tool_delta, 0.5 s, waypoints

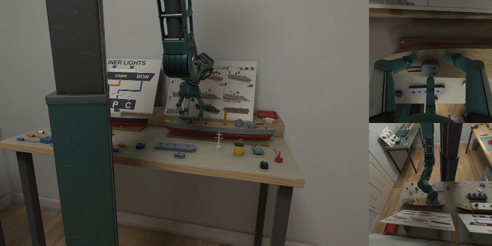R 25 240 999, 0 100 -1, 73 -1 -68, 59, tips 0 -38 152, 33 19 152, -33 19 152. Base. Camera 322, 1 26 97, 100 -2 0

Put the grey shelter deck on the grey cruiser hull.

R459513478517525499499t500500500i500500500m499500500 B500500500
